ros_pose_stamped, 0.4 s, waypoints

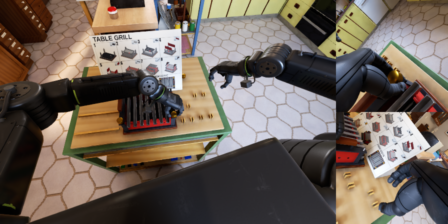R 423 -332 213, 9 5 -99, 90 42 10, 40, tips 12 13 104, 20 66 105, 6 66 105, -9 34 55, -18 32 50. L 384 -133 127, 0 1 -100, 35 94 1, 19, tips 20 -24 104, 13 -59 106, 3 -50 104, -8 -34 48, -18 -35 43. Base. Head -18 59. Camera 119 -23 628, 48 -16 -86, -31 -95 0
right_pose: {position: {x: 0.4234, y: -0.3323, z: 0.2127}, orientation: {x: 0.535, y: 0.843, z: 0.045, w: 0.026}}
right_gripper: {position: 0.0405}
right_thumb: {thumb_x: 0.0123, thumb_y: 0.0128, thumb_z: 0.1043}
right_index: {index_x: 0.0198, index_y: 0.0659, index_z: 0.1055}
right_middle: {middle_x: 0.0057, middle_y: 0.0659, middle_z: 0.1050}
right_ring: {ring_x: -0.0086, ring_y: 0.0342, ring_z: 0.0552}
right_little: {little_x: -0.0181, little_y: 0.0325, little_z: 0.0501}
left_pose: {position: {x: 0.3836, y: -0.1333, z: 0.1267}, orientation: {x: 0.175, y: 0.985, z: 0.004, w: 0.001}}
left_gripper: {position: 0.0186}
left_thumb: {thumb_x: 0.0203, thumb_y: -0.0236, thumb_z: 0.1040}
left_index: {index_x: 0.0135, index_y: -0.0594, index_z: 0.1063}
left_middle: {middle_x: 0.0030, middle_y: -0.0502, middle_z: 0.1039}
left_ring: {ring_x: -0.0080, ring_y: -0.0338, ring_z: 0.0483}
left_little: {little_x: -0.0184, little_y: -0.0353, little_z: 0.0430}
base: {forward: 0.0000, left: 0.0000, turn_left: 0.000}
head: {pan: -0.313, tilt: 1.035}

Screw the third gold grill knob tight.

right_pose: {position: {x: 0.4225, y: -0.3322, z: 0.2131}, orientation: {x: 0.535, y: 0.843, z: 0.045, w: 0.027}}
right_gripper: {position: 0.0407}
right_thumb: {thumb_x: 0.0124, thumb_y: 0.0128, thumb_z: 0.1043}
right_middle: {middle_x: 0.0060, middle_y: 0.0666, middle_z: 0.1050}
right_ring: {ring_x: -0.0087, ring_y: 0.0344, ring_z: 0.0546}
right_little: {little_x: -0.0179, little_y: 0.0324, little_z: 0.0503}
left_pose: {position: {x: 0.3817, y: -0.1326, z: 0.1265}, orientation: {x: 0.176, y: 0.984, z: 0.004, w: 0.001}}
left_gripper: {position: 0.0387}
left_thumb: {thumb_x: 0.0139, thumb_y: -0.0152, thumb_z: 0.1051}
left_index: {index_x: 0.0174, index_y: -0.0646, index_z: 0.1052}
left_middle: {middle_x: 0.0055, middle_y: -0.0675, middle_z: 0.1053}
left_ring: {ring_x: -0.0089, ring_y: -0.0347, ring_z: 0.0534}
left_little: {little_x: -0.0182, little_y: -0.0332, little_z: 0.0481}
base: {forward: -0.0001, left: 0.0001, turn_left: 0.000}
